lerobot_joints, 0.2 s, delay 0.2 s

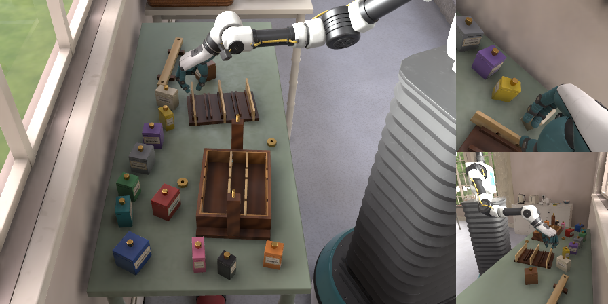R joints 23 35 67 27 -54 7, 534 -537 101, 4 -2 -100, 95 -31 4, 18, tips 15 30 124, 24 63 125, 6 63 125, -10 40 66, -21 40 59. Torso joints 427. Base. Camera 951 629 1030, -30 -65 -70, -91 42 0
{"j1.pos": 22.5, "j2.pos": 34.6, "j3.pos": 67.0, "j4.pos": 27.1, "j5.pos": -53.5, "j6.pos": 6.9, "grip.pos": 19, "thumb_x.pos": 14.6, "thumb_y.pos": 30.2, "thumb_z.pos": 124.1, "index_x.pos": 23.5, "index_y.pos": 63.0, "index_z.pos": 125.3, "middle_x.pos": 6.2, "middle_y.pos": 63.4, "middle_z.pos": 124.8, "ring_x.pos": -9.7, "ring_y.pos": 40.4, "ring_z.pos": 66.1, "little_x.pos": -21.1, "little_y.pos": 39.6, "little_z.pos": 59.0, "t1.pos": 427.2, "forward.pos": 0.0, "left.pos": 0.0, "turn_left.pos": 0.0}

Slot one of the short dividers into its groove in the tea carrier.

{"j1.pos": 23.4, "j2.pos": 33.3, "j3.pos": 62.9, "j4.pos": 27.4, "j5.pos": -50.6, "j6.pos": 4.4, "grip.pos": 19, "thumb_x.pos": 14.7, "thumb_y.pos": 29.7, "thumb_z.pos": 124.1, "index_x.pos": 23.5, "index_y.pos": 63.3, "index_z.pos": 124.7, "middle_x.pos": 6.3, "middle_y.pos": 64.1, "middle_z.pos": 124.9, "ring_x.pos": -9.8, "ring_y.pos": 40.4, "ring_z.pos": 66.3, "little_x.pos": -20.8, "little_y.pos": 39.6, "little_z.pos": 59.0, "t1.pos": 427.2, "forward.pos": -0.1, "left.pos": 0.1, "turn_left.pos": 0.0}
